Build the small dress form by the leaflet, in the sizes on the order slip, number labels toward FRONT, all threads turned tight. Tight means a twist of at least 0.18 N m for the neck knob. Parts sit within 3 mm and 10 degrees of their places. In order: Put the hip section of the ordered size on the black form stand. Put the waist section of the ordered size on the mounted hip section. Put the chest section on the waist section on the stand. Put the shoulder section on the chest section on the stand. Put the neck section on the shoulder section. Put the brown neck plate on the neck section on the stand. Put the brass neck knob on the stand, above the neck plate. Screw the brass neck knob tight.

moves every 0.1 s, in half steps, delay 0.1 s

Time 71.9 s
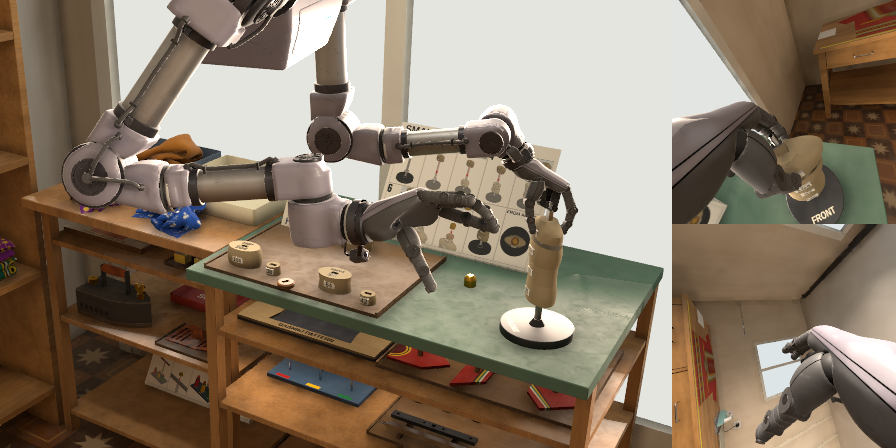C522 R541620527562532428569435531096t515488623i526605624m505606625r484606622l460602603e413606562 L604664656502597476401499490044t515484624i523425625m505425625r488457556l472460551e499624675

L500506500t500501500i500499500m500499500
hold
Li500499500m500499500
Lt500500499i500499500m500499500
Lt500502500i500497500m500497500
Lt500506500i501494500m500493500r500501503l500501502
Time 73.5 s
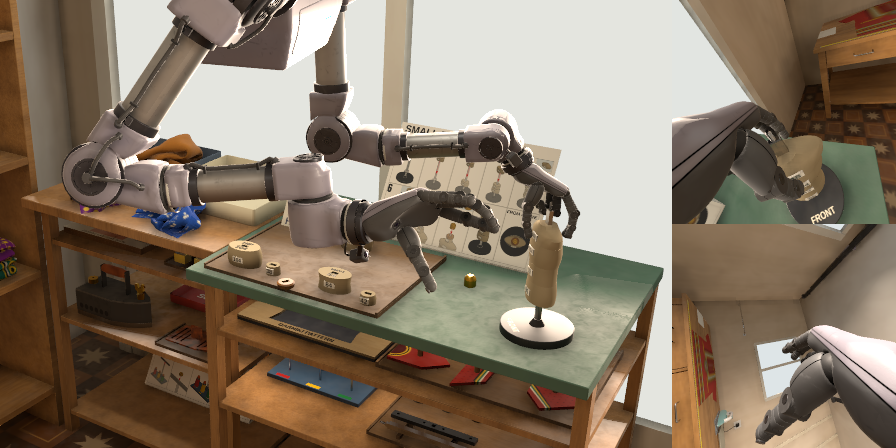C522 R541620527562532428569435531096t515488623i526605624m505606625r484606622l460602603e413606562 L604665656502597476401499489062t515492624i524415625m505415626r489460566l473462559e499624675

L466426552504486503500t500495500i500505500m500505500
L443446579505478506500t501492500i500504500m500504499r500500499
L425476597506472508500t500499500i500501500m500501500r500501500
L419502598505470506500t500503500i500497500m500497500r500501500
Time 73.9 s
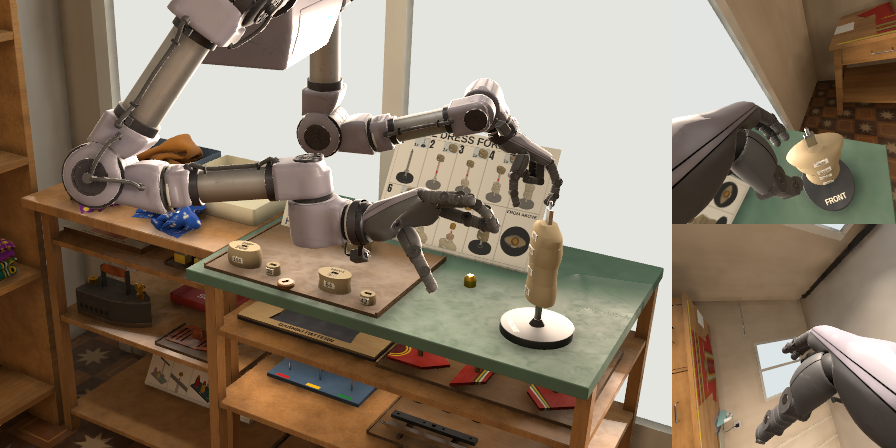C522 R541620527562532428569435531096t515488623i526605624m505606625r484606622l460602603e413606562 L596652668502598479402498478053t515486624i524419625m505419625r489460566l473462559e494623683

L413522596507472505500t500506500i500496500m500496500r500500501
L409532591509474505500t500504500
L406536586509474505500
L406540577508474503500
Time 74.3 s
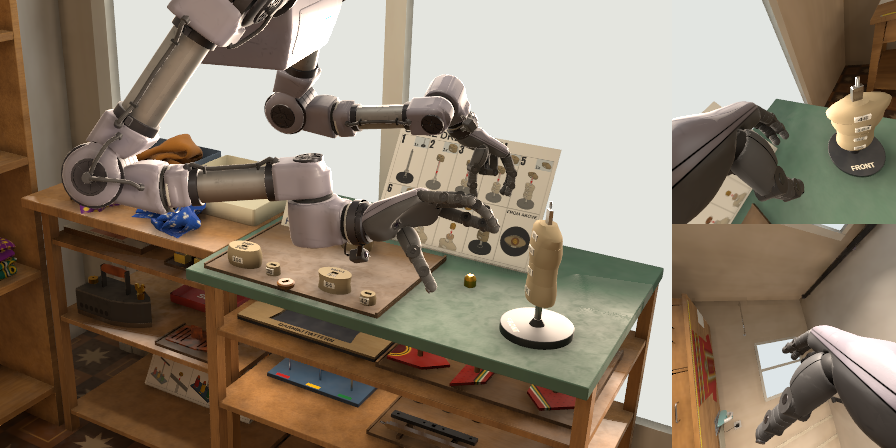C522 R541620527562532428569435531096t515488623i526605624m505606625r484606622l460602603e413606562 L578656688503599485409496459061t515491624i524415625m505415625r489460566l473462559e477617703

L400544573508474503500
L397548568507476501500
L395550563507478501500
L393550554507478501500
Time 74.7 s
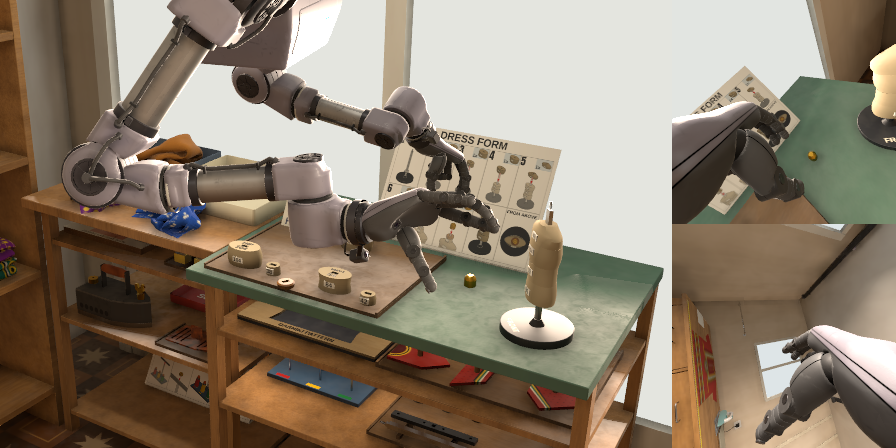C522 R541620527562532428569435531096t515488623i526605624m505606625r484606622l460602603e413606562 L557665703504599490418497443062t515492624i524415625m505415625r489460567l473462559e459605715

L390550547507480501500
L385552543507480501500
L384552537507482501500
L383552530504482500500
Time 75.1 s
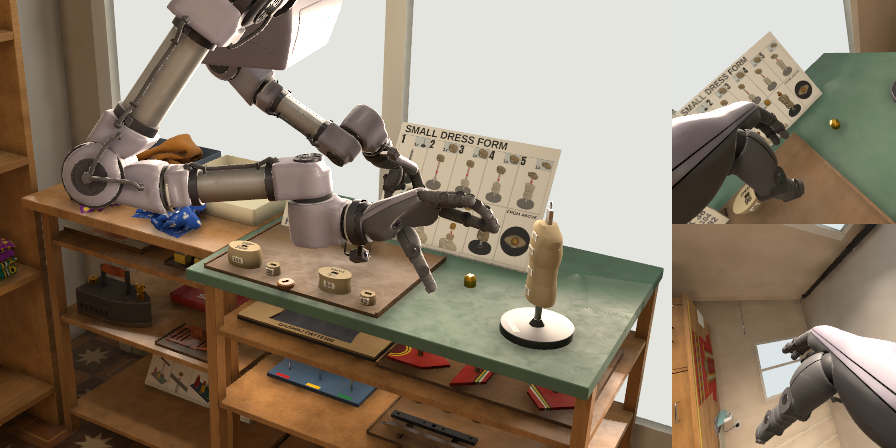C522 R541620527562532428569435531096t515488623i526605624m505606625r484606622l460602603e413606562 L534676713504600496427500432062t515492624i524415625m505415625r489460567l473462559e444593717

L384552523503482501500
L382552518503482501500
L381550511503484501500
L378550506501486502500t500498500i500502500m500502500
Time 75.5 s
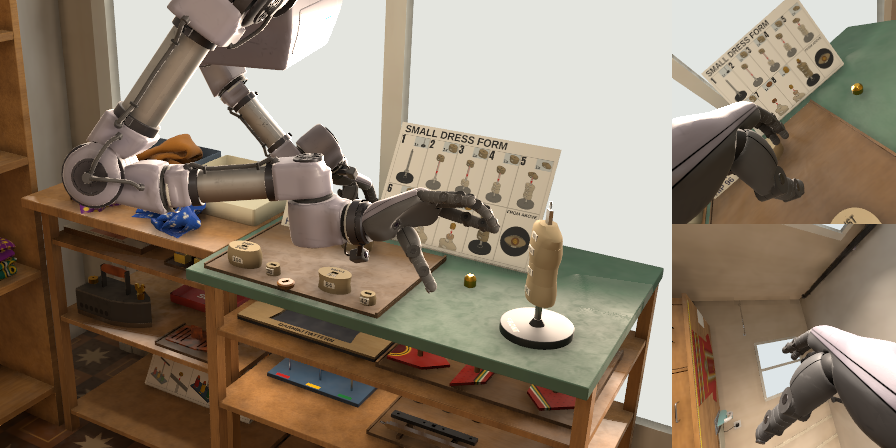C522 R541620527562532428569435531096t515488623i526605624m505606625r484606622l460602603e413606562 L510686717504600499436502423062t515492624i524415625m505415625r489460567l473462559e434585711

L378550502501486502500t500495500i500505500m500505500
L380550496499486503500t500492500i500504500m500503500r500500499
L382550491500486504500t500499500i500501500m500501500
L384550490500486504500t500499500i500501500m500501500
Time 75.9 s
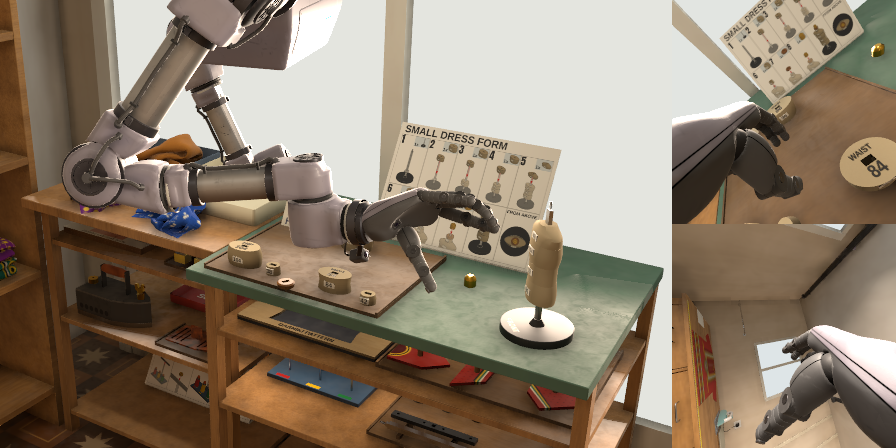C522 R541620527562532428569435531096t515488623i526605624m505606625r484606622l460602603e413606562 L485697717503600500444502417053t515486624i524419625m505418625r489460566l473462559e428581705

L403544487497488504500
L430536490497492504500
L462520496
L488508497
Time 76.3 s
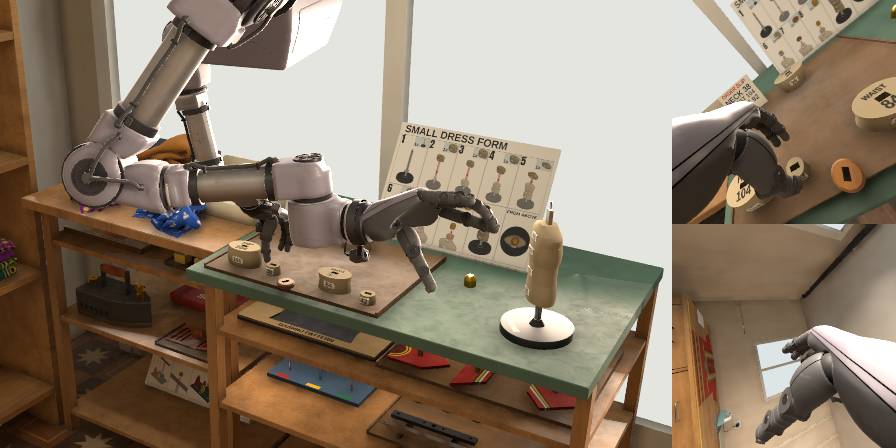C522 R541620527562532428569435531096t515488623i526605624m505606625r484606622l460602603e413606562 L466705715500600500450500413052t515487624i524419625m505419625r489460566l473462559e427582700

hold
hold
hold
hold
L501518502
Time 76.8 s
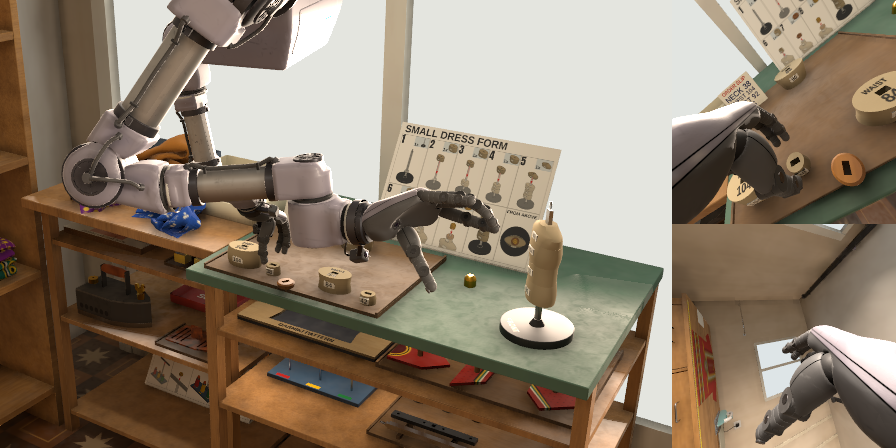C522 R541620527562532428569435531096t515488623i526605624m505606625r484606622l460602603e413606562 L465706715500600500450500413052t515487624i524419625m505419625r489460566l473462559e427583699

L501536502500502500500
L500542500
L500536500500502500500t500499500i500502500m500502500
L500522500t500495500i500505500m500505500
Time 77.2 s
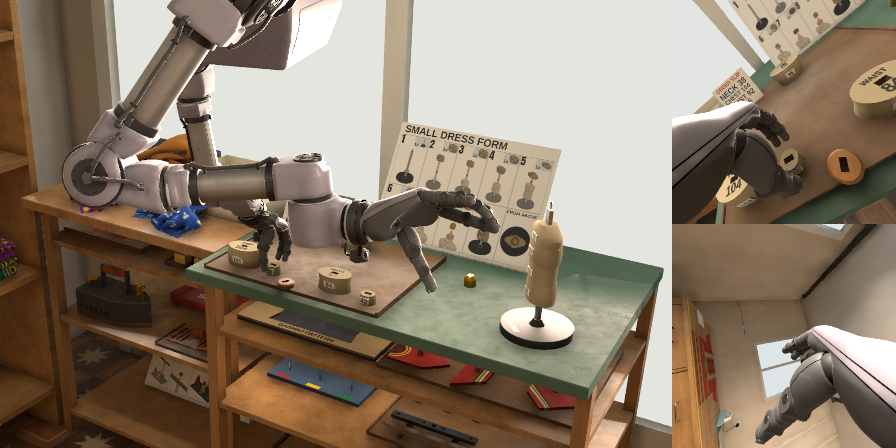C522 R541620527562532428569435531096t515488623i526605624m505606625r484606622l460602603e413606562 L466711715500600500449500414052t515487624i524419625m505419625r489460566l473462559e430588699

Lt500492500i499508500m500508500
Lt500489500i499510500m500510500
Lt500489500i499511500m500511500
Lt500490500i499511500m500511500
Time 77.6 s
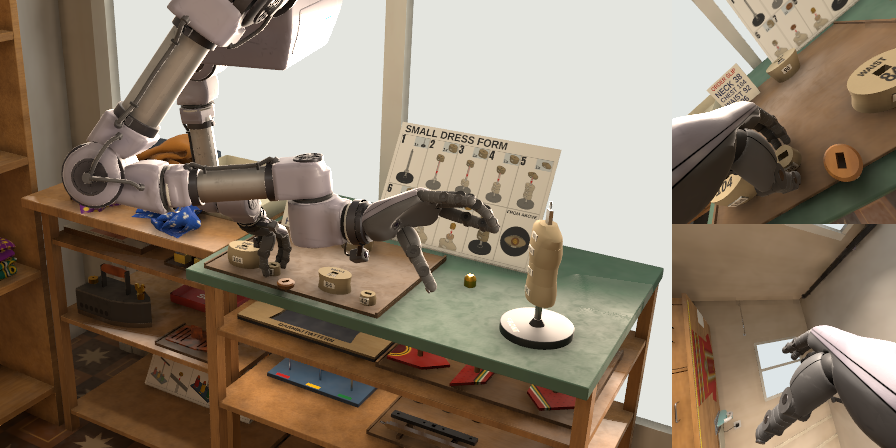C522 R541620527562532428569435531096t515488623i526605624m505606625r484606622l460602603e413606562 L466714715500600500449500414038t515480624i523427625m505427625r489460566l473462559e432590699

Lt500491500i500505500m500505500
Lt501496499i500502499m500501499
Lt502485495i500507497m500505497r500500498l500500498
Lt503475491i499512496m500511495r500500497
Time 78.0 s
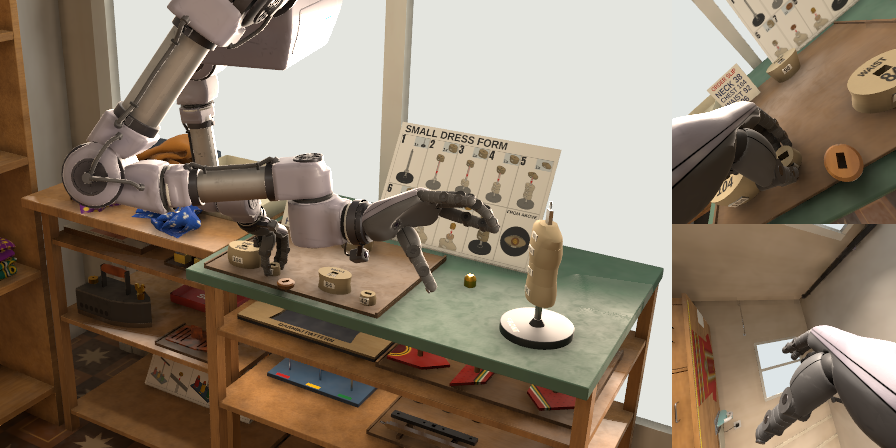C522 R541620527562532428569435531096t515488623i526605624m505606625r484606622l460602603e413606562 L466714715500600500449500414026t515475625i522433626m505433626r489460566l473462559e432590699

L500498500t503473490i499514496m500513495l500500497
L500492500t503473491i499515496m500514495r500500497
L500484500r500500497l500500498
L500470500l500500498
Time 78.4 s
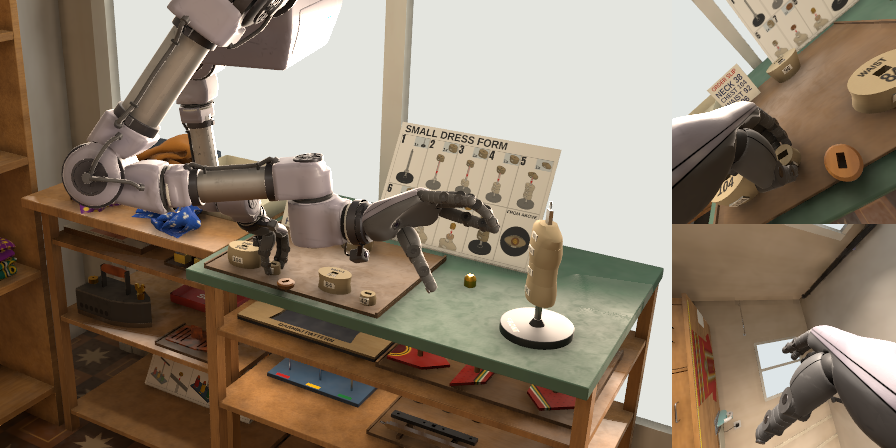C522 R541620527562532428569435531096t515488623i526605624m505606625r484606622l460602603e413606562 L465713715500600500449500414024t515472624i522433625m505434625r489460563l473462556e431589699

L500458500t503473490r500500497l500500498
L498450501
L500452500r500499497l500499498
L500468500
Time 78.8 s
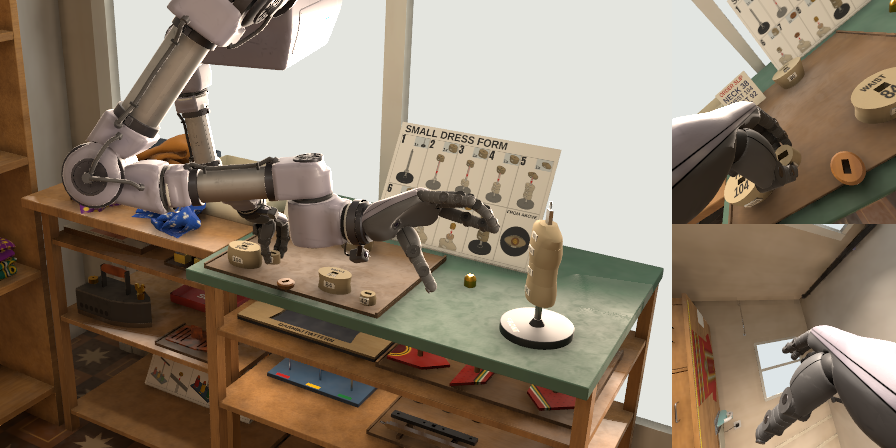C522 R541620527562532428569435531096t515488623i526605624m505606625r484606622l460602603e413606562 L466706715500600500449500414024t515473624i522434625m505434625r489460559l473462554e427583700

hold
Li499515495r500499499l500499498
hold
L504498500
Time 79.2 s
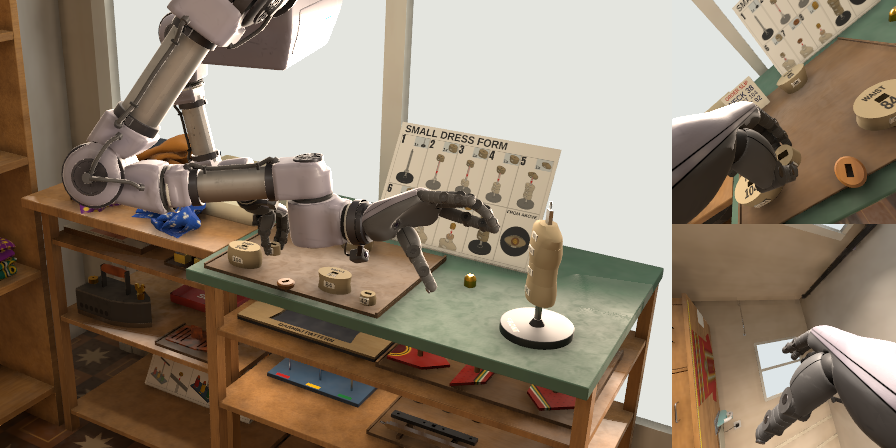C522 R541620527562532428569435531096t515488623i526605624m505606625r484606622l460602603e413606562 L466702715500600500449500414024t515473624i522434625m505434625r488459557l472461552e425579700

L533488504501502497500r500499499l500499499
L568476507503506496500
L601468511505508496500
L619464511505508496500
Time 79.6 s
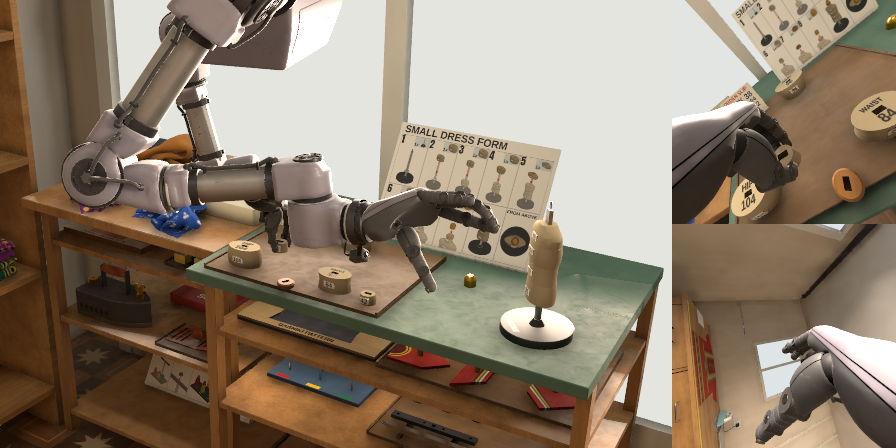C522 R541620527562532428569435531096t515488623i526605624m505606625r484606622l460602603e413606562 L472699716501600501447501415024t515473624i522434625m505434625r488458556l472460551e425579701

L623464511505508496500
L625464510505510496500
L622464509505510497500
L624460508505508497500
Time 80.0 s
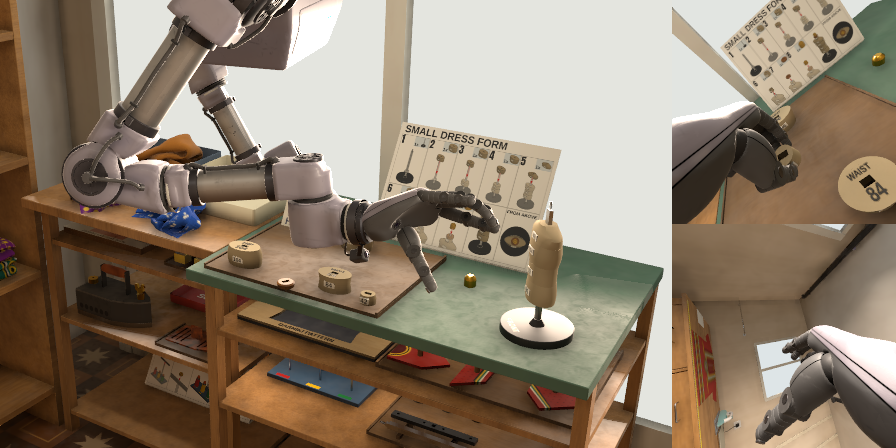C522 R541620527562532428569435531096t515488623i526605624m505606625r484606622l460602603e413606562 L497692718504600503442505418024t515473624i522434625m505434625r488457556l472459551e430583706

L621460506504508498500
L622458505504510498500
L624456504504510498500
L623454502502510499500
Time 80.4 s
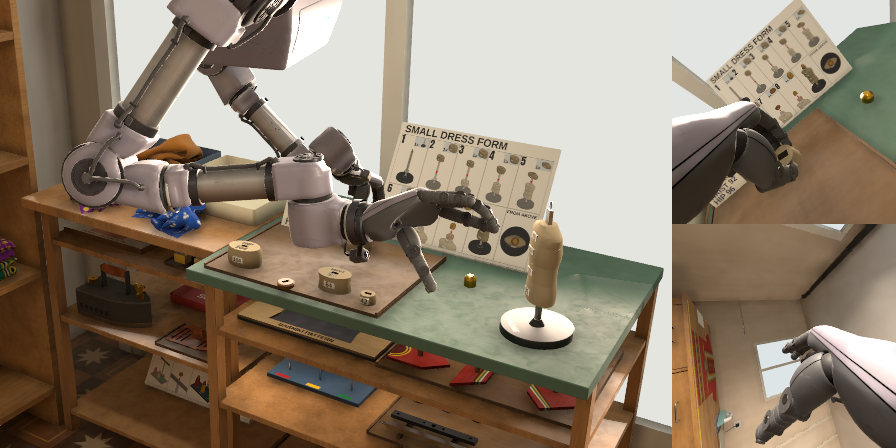C522 R541620527562532428569435531096t515488623i526605624m505606625r484606622l460602603e413606562 L523684720505600505437507423024t515473624i522434625m505434625r488457556l472459551e439591712

L624450499500510500500
L622450498501512502500
L618448496501512502500
L619446493499514503500
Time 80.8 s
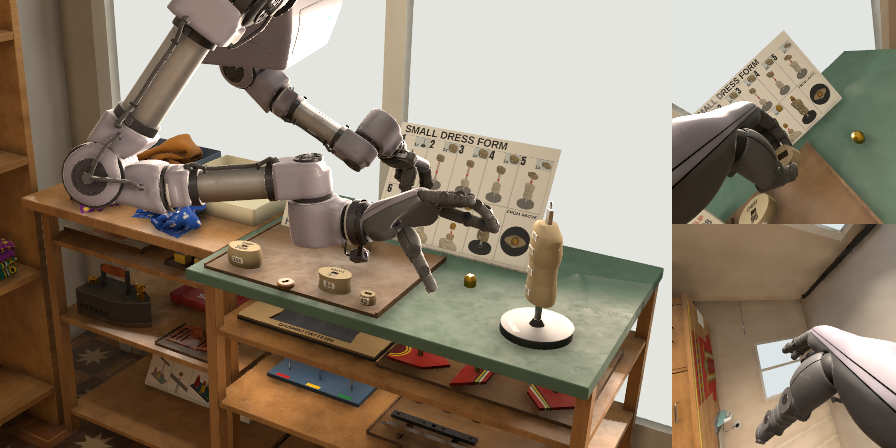C522 R541620527562532428569435531096t515488623i526605624m505606625r484606622l460602603e413606562 L548674720505600505431507428024t515473624i522434625m505434625r488457556l472459551e454598720

L618444491497514504500
L616442492497516504500
L617438489498518501500
L615438489498518501500
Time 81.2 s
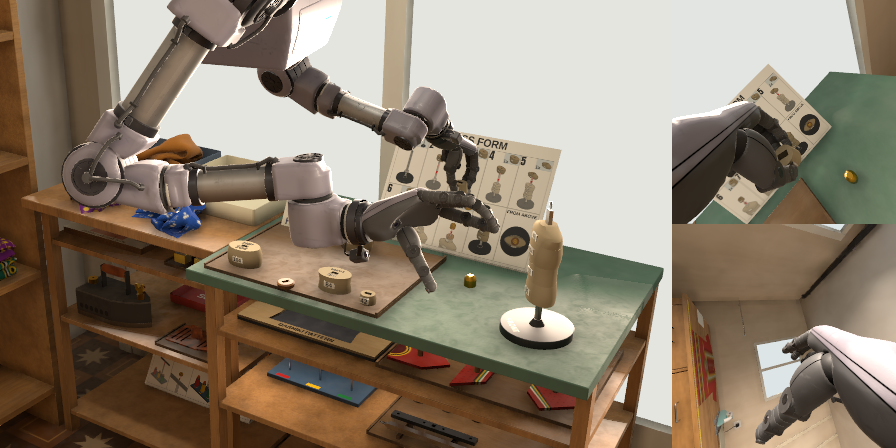C522 R541620527562532428569435531096t515488623i526605624m505606625r484606622l460602603e413606562 L572662718503600503424504435024t515473624i522434625m505434625r488457556l472459551e474604727

L613436485497518504500
L612432483497522504500
L612428483499524503500
L606430484499524503500
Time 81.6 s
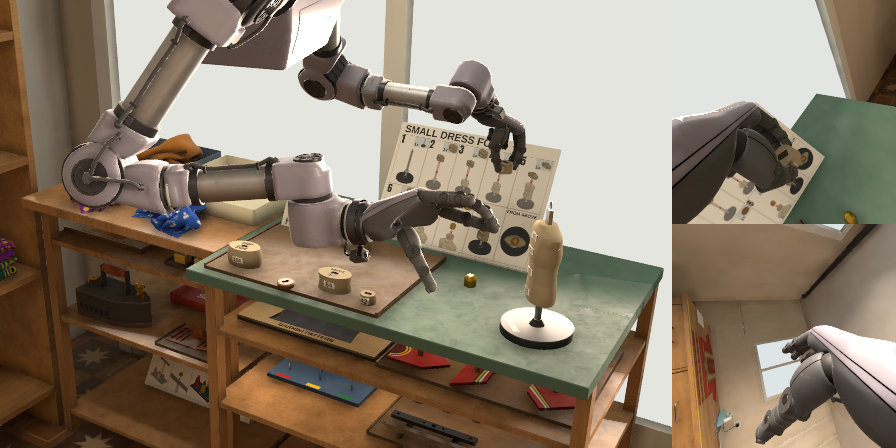C522 R541620527562532428569435531096t515488623i526605624m505606625r484606622l460602603e413606562 L596649715502600501416502446024t515473624i522434625m505434625r488457556l472459551e496605729

L594436483498522501500
L575444485500520500500t502474490
L543468492500512500500
L516488497
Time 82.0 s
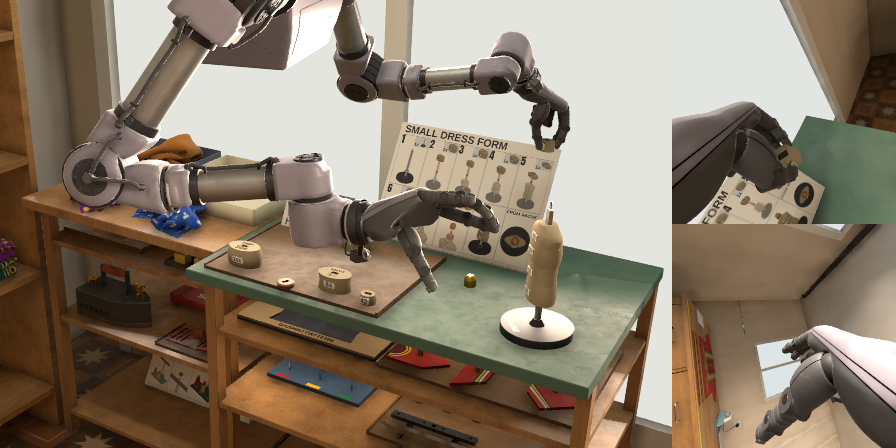C522 R541620527562532428569435531096t515488623i526605624m505606625r484606622l460602603e413606562 L615636712500600500408500460024t515473624i522434625m505434625r488457556l472459551e515606725

L500500500
hold
hold
B495496490
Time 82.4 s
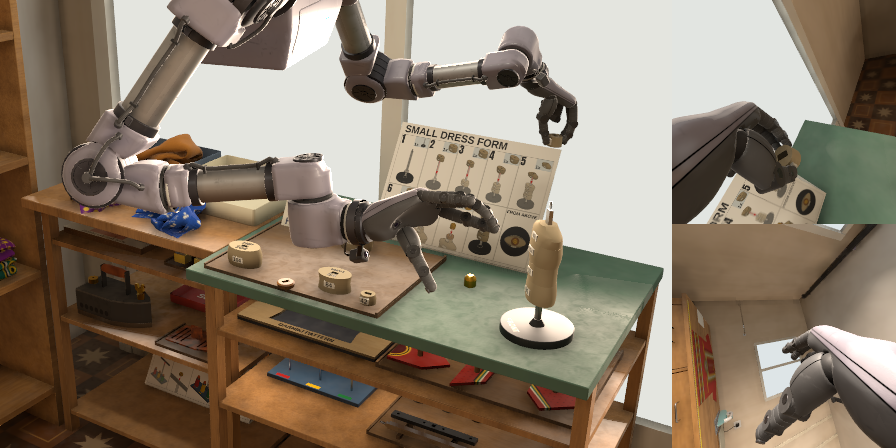C522 R541620527562532428569435531096t515488623i526605624m505606625r484606622l460602603e413606562 L617634711500600500407500462024t514473624i522434625m505434625r488457556l472459551e517606725

B485489473
B475482455
B468477442
B465475437
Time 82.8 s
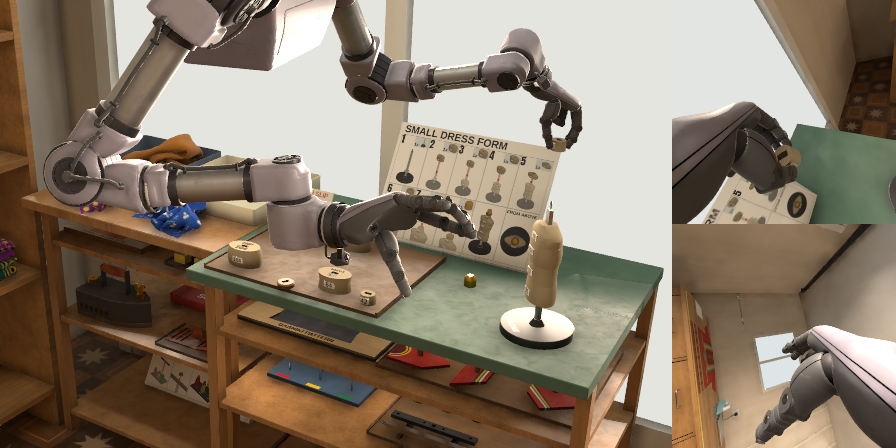C522 R529620520557532424571435526096t515488623i526605624m505606625r484606622l460602603e403606564 L617634699500600500405500469024t514473624i522434625m505434625r488457556l472459551e517606719

B467477441
B473481451
Lt504474491m500514494 B483488468
B494495487
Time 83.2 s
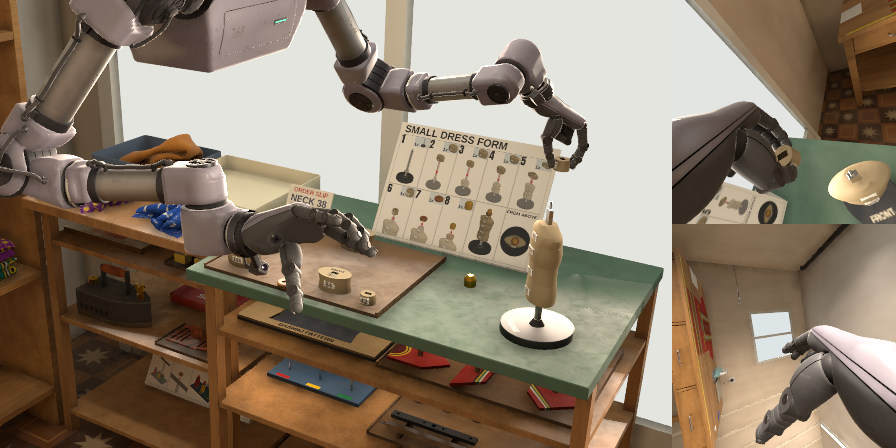C522 R494620507543532416575435514096t515488623i526605624m505606625r484606622l460602603e378606572 L611635669500600500401500485024t514473624i522434625m505434625r488457556l472459551e517606705

hold
hold
hold
hold
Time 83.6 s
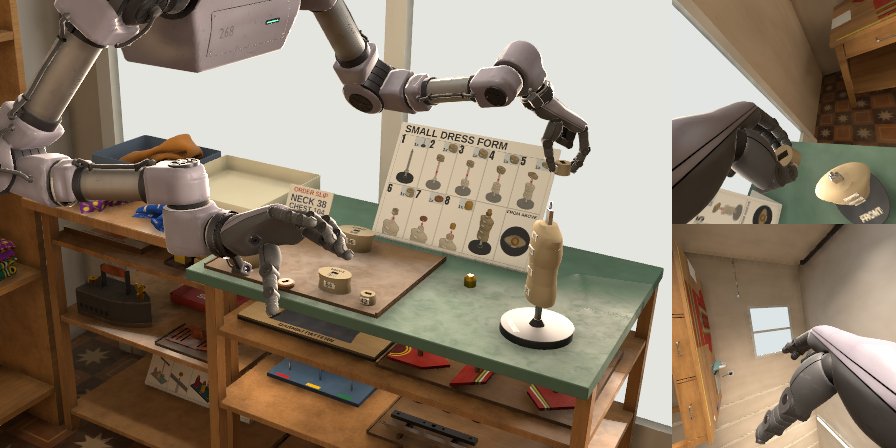C522 R490620506541532415575435512096t515488623i526605624m505606625r484606622l460602603e375606573 L610634665500600500401500487024t514473624i522434625m505434625r488457556l472459551e517606704

hold
L500520497
L500536497
L499530496500502500500
